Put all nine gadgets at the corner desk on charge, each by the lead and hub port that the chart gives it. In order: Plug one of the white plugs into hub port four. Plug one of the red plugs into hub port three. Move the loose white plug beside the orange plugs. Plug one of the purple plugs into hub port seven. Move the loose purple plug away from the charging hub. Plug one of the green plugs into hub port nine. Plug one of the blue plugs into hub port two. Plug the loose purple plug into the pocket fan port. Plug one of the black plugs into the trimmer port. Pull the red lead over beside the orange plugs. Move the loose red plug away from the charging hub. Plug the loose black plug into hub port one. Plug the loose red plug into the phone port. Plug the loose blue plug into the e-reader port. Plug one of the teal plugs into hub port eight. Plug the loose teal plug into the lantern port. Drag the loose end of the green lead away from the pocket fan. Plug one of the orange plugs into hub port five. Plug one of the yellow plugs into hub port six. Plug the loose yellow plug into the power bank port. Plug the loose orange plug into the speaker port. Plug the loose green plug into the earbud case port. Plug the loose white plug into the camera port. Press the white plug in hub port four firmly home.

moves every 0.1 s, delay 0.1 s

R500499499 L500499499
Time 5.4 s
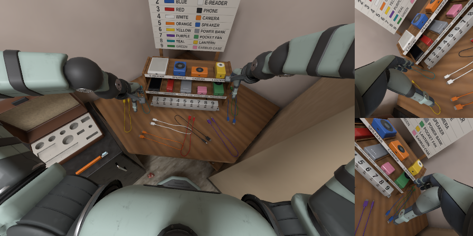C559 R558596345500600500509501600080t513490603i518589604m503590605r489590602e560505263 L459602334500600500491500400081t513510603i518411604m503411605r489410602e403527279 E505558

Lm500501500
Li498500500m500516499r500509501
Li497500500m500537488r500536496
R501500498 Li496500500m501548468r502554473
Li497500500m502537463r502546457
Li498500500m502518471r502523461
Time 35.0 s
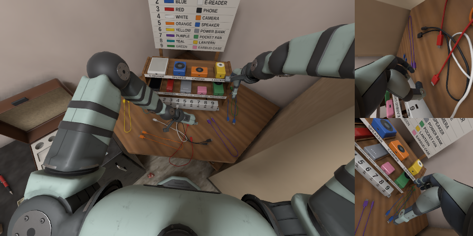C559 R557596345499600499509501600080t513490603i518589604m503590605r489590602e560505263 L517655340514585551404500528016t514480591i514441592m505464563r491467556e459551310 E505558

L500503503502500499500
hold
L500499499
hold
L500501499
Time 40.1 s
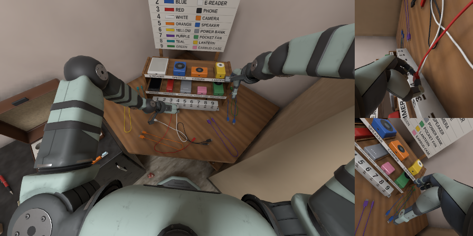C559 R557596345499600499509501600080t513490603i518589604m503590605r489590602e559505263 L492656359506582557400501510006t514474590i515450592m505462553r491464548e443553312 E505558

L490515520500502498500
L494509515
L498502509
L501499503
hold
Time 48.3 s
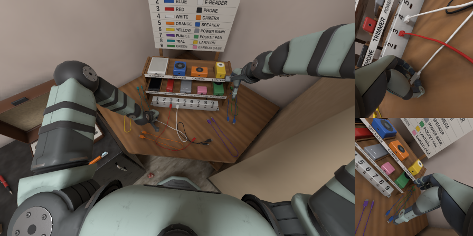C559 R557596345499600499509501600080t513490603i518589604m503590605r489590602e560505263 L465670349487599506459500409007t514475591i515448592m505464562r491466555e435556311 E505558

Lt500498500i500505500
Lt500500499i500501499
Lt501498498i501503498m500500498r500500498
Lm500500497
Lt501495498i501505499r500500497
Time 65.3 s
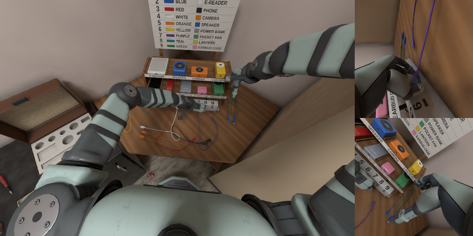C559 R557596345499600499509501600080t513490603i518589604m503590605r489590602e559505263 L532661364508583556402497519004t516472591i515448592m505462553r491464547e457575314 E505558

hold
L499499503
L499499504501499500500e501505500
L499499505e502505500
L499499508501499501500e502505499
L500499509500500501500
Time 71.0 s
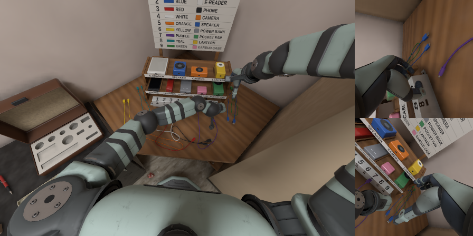C559 R557596345499600499509501600080t513490603i518589604m503590605r489590602e559505262 L555654352486588545405500470014t514479591i514442592m505463562r491466555e470601304 E505558

L499528492500494500500t500498499i500502499m499500500r500499500
L499524495t500501500i500499500m500500501r500500501e506511491
L499519498e505509493
L499513499
L499509499t500499500i500501500
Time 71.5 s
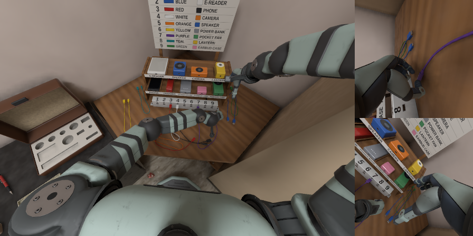C559 R557596345499600499509501600080t513490603i518589604m503590605r489590602e559505263 L555668350482588543407500463011t514477590i515444591m505464562r491466556e473607300 E505558

Lt500496500i500504500
hold
Lt500496500i500504500
Li500505500
hold
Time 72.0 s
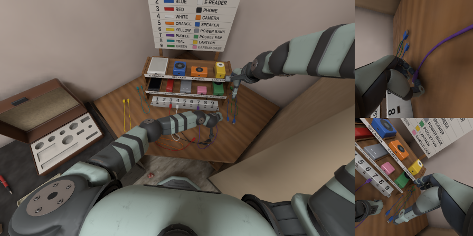C559 R557596345499600499509501600080t513490603i518589604m503590605r489590602e559505263 L555670350483588544407500463006t514474590i515447591m505464563r491466556e474608299 E505558

Lt500498500i500505500
Li500505500
Lt500498500
Lt500501500i500501500
Lt500499499i500502499m500500499r500500499
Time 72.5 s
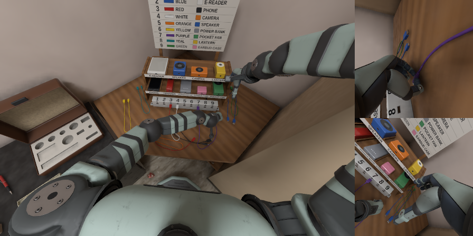C559 R557596345499600499509501600080t513490603i518589604m503590605r489590602e559505263 L555670350483588544407500463002t514472590i515453592m505464563r491466556e473608299 E505558

Lt501497498i501503498m500500497r500500497
hold
Lt501496498i501504498m500500497
Lt500496499m500500497r500500498
Lr500500498
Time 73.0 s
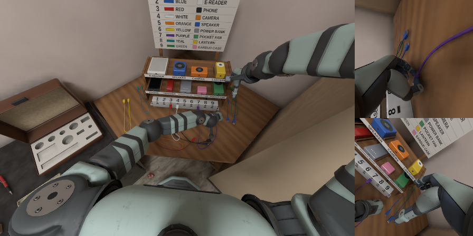C559 R557596345499600499509501600080t513490603i518589604m503590605r489590602e559505263 L555670350482588544407500463001t515472590i516453591m505463560r491466553e474608299 E505558

Lt500498500i500503499m500500497r500500498
L499499499r500499498
L499494499m500500499
L499487499
L499477499m500500501
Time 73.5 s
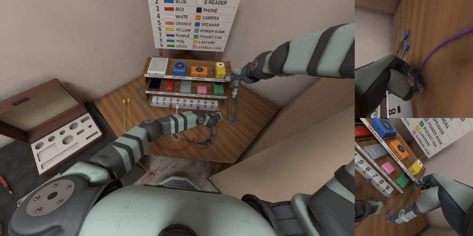C559 R557596345499600499509501600080t513490603i518589604m503590605r489590602e559505263 L555670350482588544407500463001t515472590i515453592m506463556r491466550e473607300 E505558

L499470497500501500500
L502469488500507500500e492494506
L506473476500514500500e491498504
L513478465500520500500e495497503
L519481459500523500500e502495502
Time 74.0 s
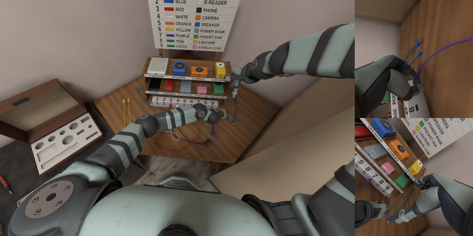C559 R557596345499600499509501600080t513490603i518589604m503590605r489590602e559505262 L557657345487588545404500473001t515472590i515453592m506463557r491465550e469605303 E505558

L524490456500524500500e508497499
L526501457500524500500e512499496
L526514459500525500500e515502493
L524522463500524500500e517504490
L520524469500518500500e517503490
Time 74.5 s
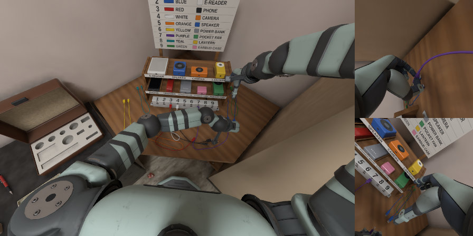C559 R557596345499600499509501600080t513490603i518589604m503590605r489590602e559505263 L570654324507588546401500516001t515472590i515453592m506463557r491465550e473604302 E505558

L515523477500511500500e515500492
L507521488500505500500e510501494
L501518496
L498514499
L499509499
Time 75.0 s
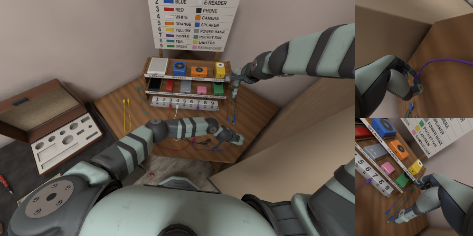C559 R557596345499600499509501600080t513490603i518589604m503590605r489590602e559505263 L577666314516588544406499534001t515472590i515453592m506463557r491465550e479605298 E505558

L499505500
L499502499
hold
L499500499
hold
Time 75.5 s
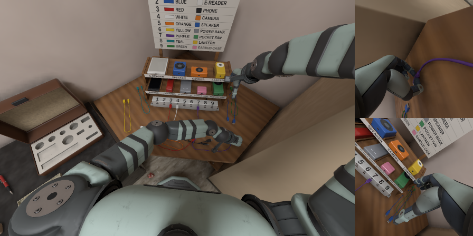C559 R557597345499600499509501600080t513490603i518589604m503590605r489590602e559505263 L577669314516588544406500534001t515472590i515453592m506463557r491465550e480606297 E505558

L499499499
Lt500498499i500502499r500500501
Lt500499500i500501500r500500501
Lt500501500i500499500r500500499
Lr500500499
Lt500501500i500499500
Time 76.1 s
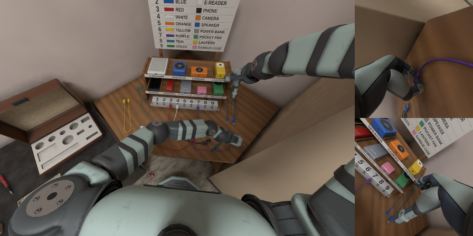C559 R557597345499600499509501600080t513490603i518589604m503590605r489590602e559505263 L577670314516588544406500534002t515472591i515453592m506463557r491465551e480606297 E505558

Lt500502500i500499500
Lt500503500i499496500r500500501
Lt500507501i499492500m500500502r500500503
Lt500504500m500500504r500501504
Lt500502500m500500504r500501504
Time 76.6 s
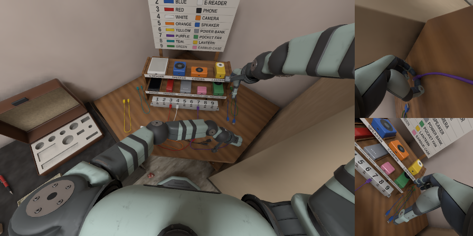C559 R557596345499600499509501600080t513490603i518589604m503590605r489590602e559505263 L577670314516588544406500534007t514476591i515449592m506463557r491465551e480606297 E505558

Lm500500503
Lr500500502
Lm500500501
hold
L499498499
L499494499
L499489499
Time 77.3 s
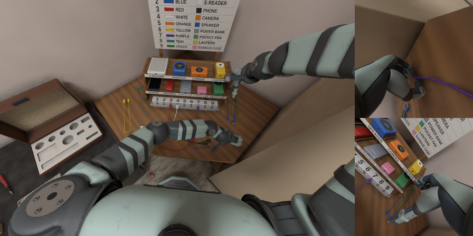C559 R557597345499600499509501600080t513490603i518589604m503590605r489590602e559505263 L577669314516588544406500534011t514478591i514444592m506464562r491466555e480606297 E505558

L499483499
L499477499
L498471499e497490507
L498468500e498490507
L498479500
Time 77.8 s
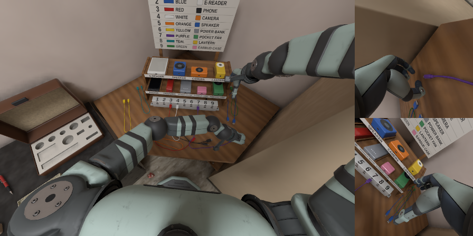C559 R557597345499600499509501600080t513490603i518589604m503590605r489590602e559505263 L577660314516588544406500534011t514478591i514444592m506464562r491466555e479602300 E505558

hold
hold
hold
hold
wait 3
R510494495507504493500 L485484506496493499500
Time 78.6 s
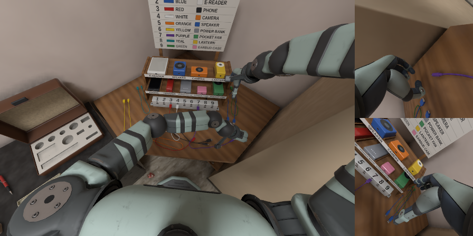C559 R557596345499600499509501600080t513490603i518589604m503590605r489590602e559505263 L577654314516588544406500534011t514478591i514444592m506464562r491466555e479600301 E505558

R522490491515509487500 L470469514493485497500
R528486495518511484500 L459466520491481497500e464499514
R530485502517511483500 L456474521490481497500e464501511
R532484509517510483500 L456483524490482497500e464503508
R534484512517511483500 L456487526491482497500e464503506
